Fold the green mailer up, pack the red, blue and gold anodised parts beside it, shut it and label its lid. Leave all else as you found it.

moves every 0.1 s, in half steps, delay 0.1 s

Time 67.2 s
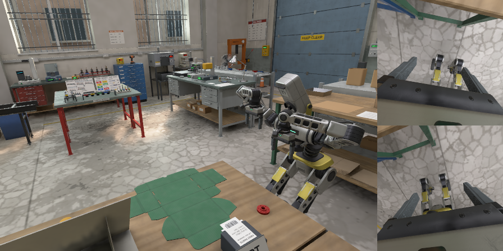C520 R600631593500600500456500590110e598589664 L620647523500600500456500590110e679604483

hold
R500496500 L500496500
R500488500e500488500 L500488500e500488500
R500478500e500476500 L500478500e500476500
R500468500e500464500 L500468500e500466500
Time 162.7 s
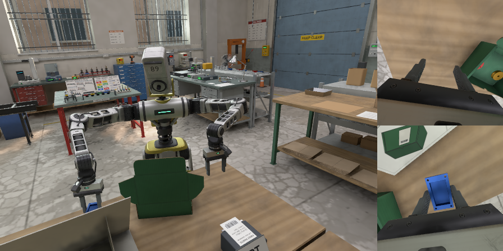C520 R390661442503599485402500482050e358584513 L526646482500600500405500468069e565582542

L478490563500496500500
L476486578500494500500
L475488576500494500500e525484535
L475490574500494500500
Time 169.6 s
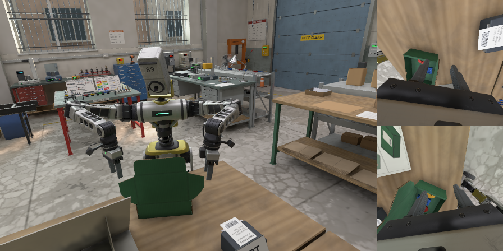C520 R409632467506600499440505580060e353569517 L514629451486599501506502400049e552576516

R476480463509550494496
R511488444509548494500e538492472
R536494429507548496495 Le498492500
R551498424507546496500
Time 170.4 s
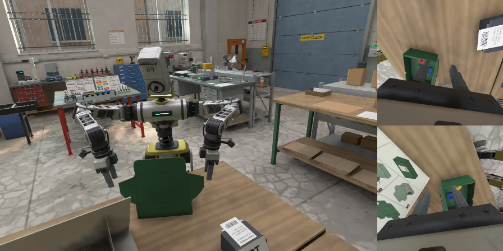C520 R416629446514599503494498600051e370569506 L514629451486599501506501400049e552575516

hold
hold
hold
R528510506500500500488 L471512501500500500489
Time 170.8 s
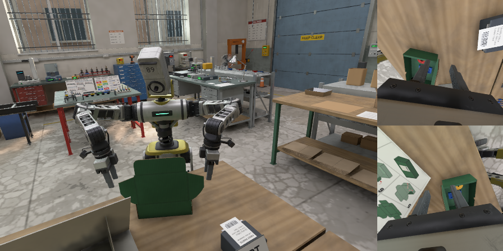C520 R417629445514599503494498600051e371569505 L514629451486599501506501400049e552575516

R556522509500500500480 L445524501500500500481
R555530507 L444530499
R538528503500500500470 L465526498500500500470
R519518502 L482516500
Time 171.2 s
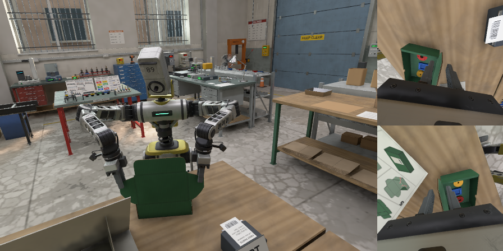C520 R426634447514599503494498600016e375571503 L504634451486599501506502400016e548577514

hold
L494506499
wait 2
R507506502500502500500 L494506499502498500500
R508506508500518500500 L491506506502482500500
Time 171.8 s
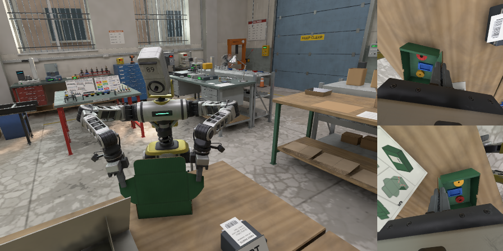C520 R427634447514599502495498600002e376571503 L504634451486599500507501400002e548577513

R508506517500536500500 L491506513500462500500
R511506518500544500500 L490506517500454500500
R511506518500546500500e492478510 L487506515502452500500
R513506518500548500500 L485506516502452500500
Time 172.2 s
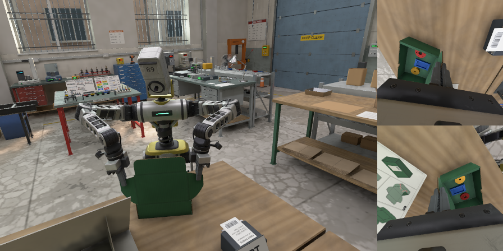C520 R427634449513599498521499598002e373568505 L503634454487599496533501406002e551576516

R515506519500548500500 L485506516500454500500
R515506519498546499500 L483506516498454500500
R516508517498546499500 L483506516498454500500
R516508517498546499500 L481508515498452500500
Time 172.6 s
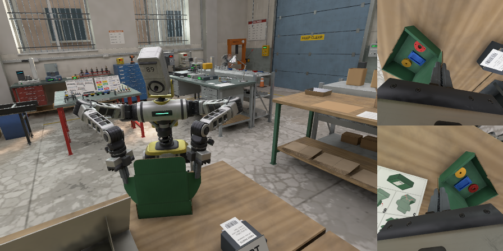C520 R428634453512599492554500584002e372563507 L501635458489599491563499423002e553573518

R516508517496546499500 L481508515498454500500e497482505
R518508516496546499500 L481508515496454501500
R518508516495546497500 L481508515494454501500
R518508514495546497500e508490500 L481508513495454503500
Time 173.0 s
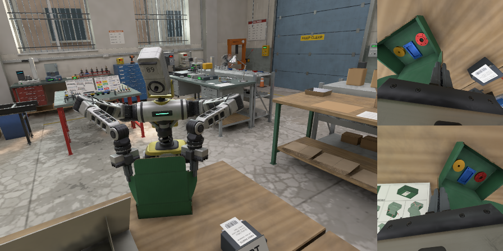C520 R431635457509599486577502564002e373560509 L499635461493599485584498446002e553570519

R517508512493546498500e510492500 L480508511495454503500
R517510512493546496500e516486500 L480510509493454504500
R517510512493546496500e514490499 L480510509491456504500
R517510512490546494500e511500495 L480510511491456504500
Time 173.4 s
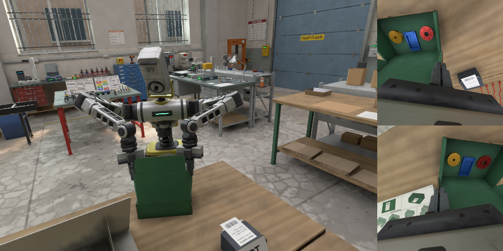C520 R434636460506597478594502534002e375557509 L495636463498597478598497478002e552567519

R515512513488544493500e512498497 L480512511487456505500
R514516517484538492500e507502496 L483516514481460507500
R511520520475532492500e503502497 L486520518475468506500
R504526524468520493500e496516493 L494526524466482502500
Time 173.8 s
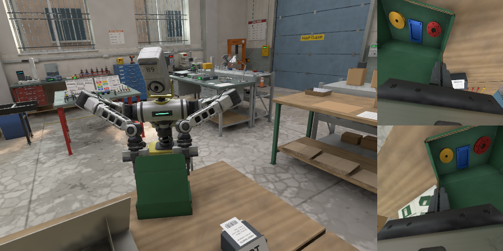C520 R437637463502594466600499503002e377556509 L491637466503594467600500510002e549564519

R498532527460506497500e496522491 L499532529460496497500
R494534526459496502500e498534484 L501534529460504495500
R494530524464492503500e497546480 L502532526464506494500
R496520515478496501500e498536484 L500520516477506497500
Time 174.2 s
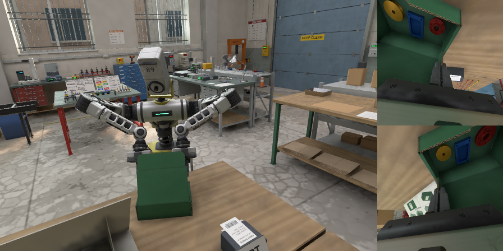C520 R438644469503578438600495499002e375563506 L490644472506578438599504514002e549566518

R498508507490498500500e501518494 L500510508489502498500
hold
R500500500
R500500500
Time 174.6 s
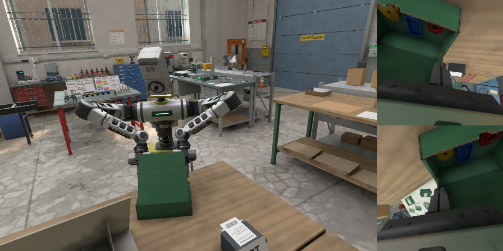C520 R437646470504573432600496501002e375566505 L490645474506573432599504512002e548567517

hold
R500500500500502500522
hold
hold
hold
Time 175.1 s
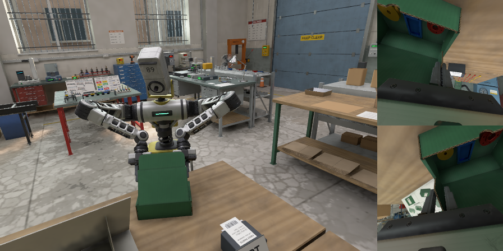C520 R437646470503573432600496500024e375566505 L490645474506573432599504512002e548567517

R498498507
R489486531504500501500
R473472552511500502500
R451478535521500501500
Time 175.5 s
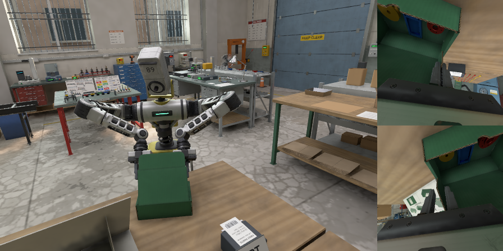C520 R436644475503574433600496500024e374565506 L490645474506573432599504512002e548567517

R435492503532500496503e402506555
R444496491539502484500e397524558
R465492492540504470506e415524558
R487488497540506459500
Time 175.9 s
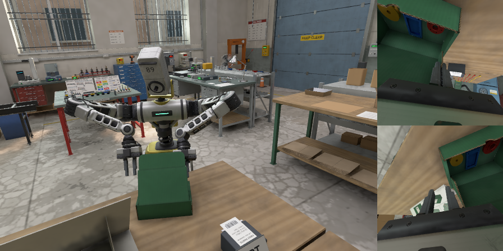C520 R424641477509588453599488497030e356565516 L490645474506573432599504512002e548567517

R500486500538508454500
R506482501539510449503
R508480498539510447506
R508478498539508447500
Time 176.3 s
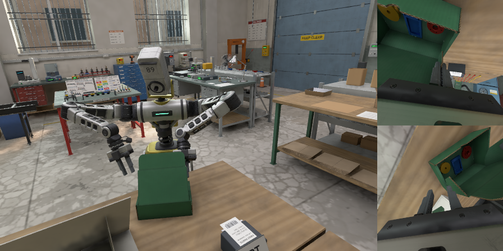C520 R424637476543588480586453481036e342574527 L490645474506573432599504512002e548567517

R508478500539508449503
R508476500539510449500
R508474498539510449503
R506474499541508449500
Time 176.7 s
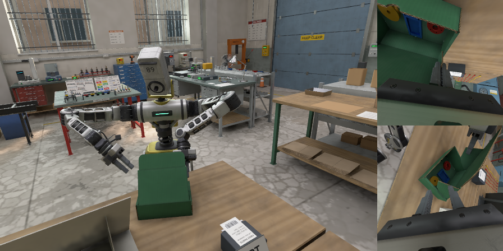C520 R426632476569572496566435462042e339581530 L490645474506573432599504512002e548567517

R505472497541508447503
R505470497539510447500
R505470495539510449503
R502470493539510449500
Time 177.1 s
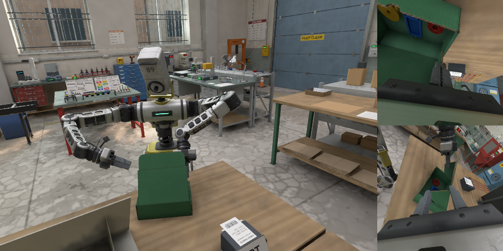C520 R427626475592539507535430438048e338589531 L490645474506573432599504512002e548567517

R504470493537508450500e505530495
R521474495531508458500e509522487
R540482496523506470492e514524482
R556492501515502484500e516516480
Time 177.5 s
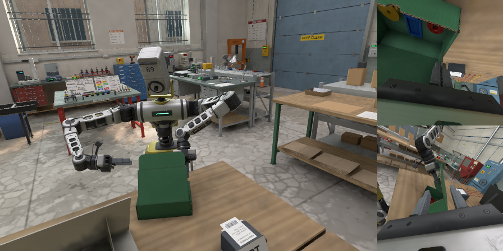C520 R430621474600505507509440421048e339596529 L490645474506573432599504512002e548567517

R559496504504500493493
R544498504
R523500503500500500466
hold
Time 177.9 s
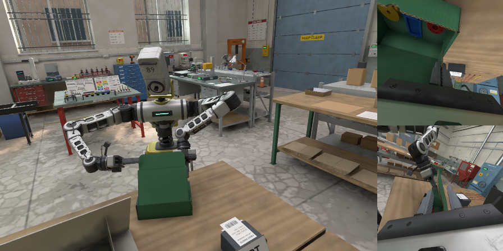C520 R440620474600500507505443418020e342598525 L490645474506573432599504512002e548567517

hold
hold
R502500500
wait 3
R501506506479500499500 L500502500500502500522
R500510510460500497500 L501500506
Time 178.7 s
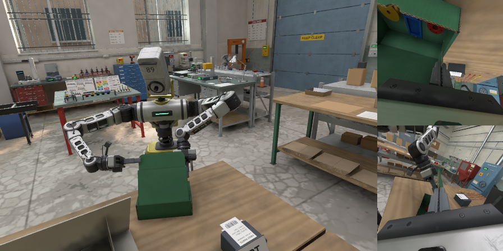C520 R440620474600500507506442419002e342599525 L490645474506573432599504512002e549567517

R501514512454502497500 L508486531504500501500
R501516512454502497500 L521472553511500502500
R499518513452500497500 L550478537523500503500
R499522515450500498500 L570494501532502505500e583506568
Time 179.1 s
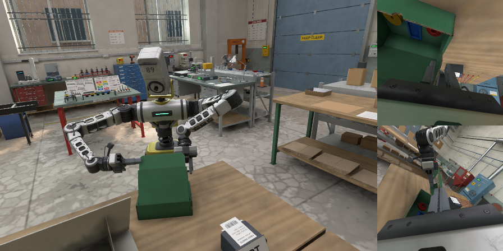C520 R440622477600500507504421439002e342601526 L492643480505576435599504512024e552565520

R498534527452500497500 L564502460538508511500e572522559
R497548540452502497500 L546504433538516520500e542520535
R496558544452502497500 L527500415535520524500
R495562540452500497500 L515500408531522527497
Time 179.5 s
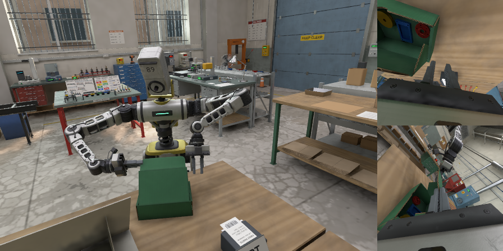C520 R440629483600500507502404470002e340606530 L505642474495590456599509507024e566568532

R496564534454500497500 L498502408529522528500
R497564530456500496500 L485506413528520524491
R497568523456500496500 L454512431524516521500
R498570519454500497500 L425520446520510516494
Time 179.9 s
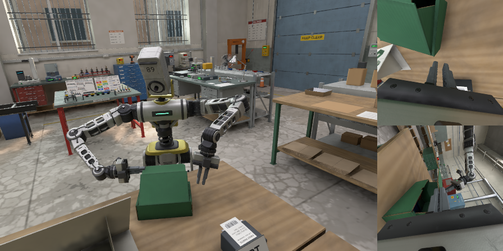C520 R439643491600500506500400503002e339612534 L505643454472594481596528497014e560575523

R498548507452500497500e510524500 L410524458517508512500
R501516494452500497500e507508494 L403526466514506509495
R502486481452500497500 L409538473512504507500
R503466470452500497500 L419552479508504506500
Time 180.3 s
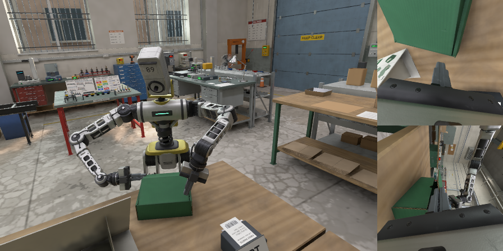C520 R439653492600500507497407536002e341618534 L487648445462592497592538495000e541584509

R503454460458500496500 L438570490505502503500
R505448452464502496500 L455582501
R505446443472504496500 L474562512
R505450445481502496500 L491526521
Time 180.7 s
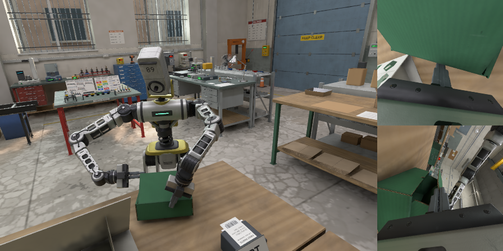C520 R440643483600500507496424564002e343616530 L472664443459591502591541495000e526596504

R503466462489500498500 L500504518
R503486485498502499516
R499488504521502501500
R497478515544502504531
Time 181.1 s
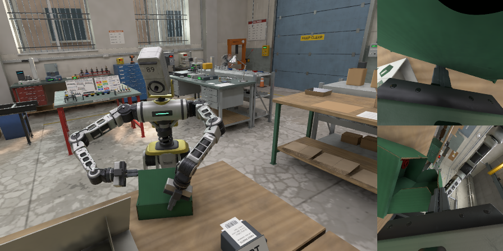C520 R440637477600500508495427569013e345615528 L471665445460591501591540495000e528595505

R498472519540502503500
R496476517
R476480510503498503500
R453484501496496507500
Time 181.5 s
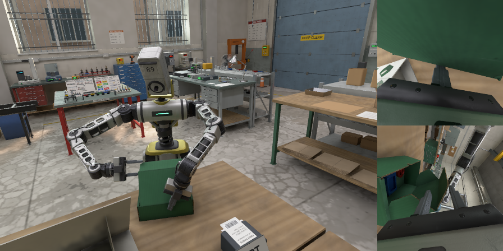C520 R440632480600500506497414550044e341611530 L471665445460591501591540495000e529595505

R461478499482490519500
R484468502471484532504
R501464504464482540500
R503464503463480542500
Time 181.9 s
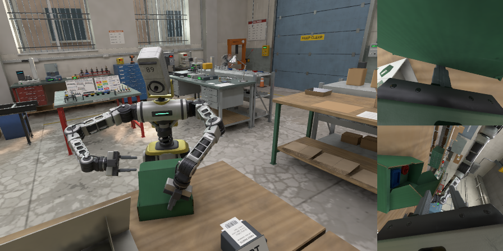C520 R433626480597519513507422563048e339602531 L471665446460591501591540495000e528595505

R507466502463480542500e512446472
R511470502463480542503
R518474500463480542500
R528480497464480540500
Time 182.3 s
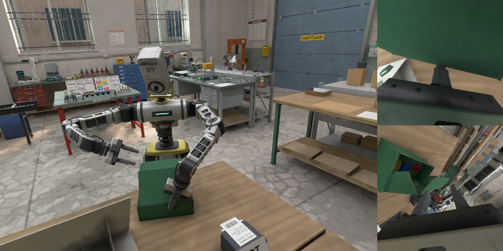C520 R434619481586549517516443581051e341593527 L471665446460591502591540495000e528595505

R542490496464480540500
R554498495463480542505
R564502493463480542500
R570506491463482542500
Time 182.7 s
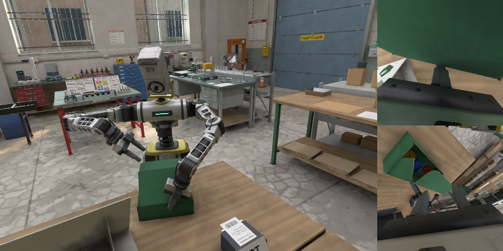C520 R445617480561579510515477596056e354581513 L471665446460591501591540495000e528595505

R570504491462482540500e595434452
R570504491462480540504
R568502492464482540500
R564502491466484537500
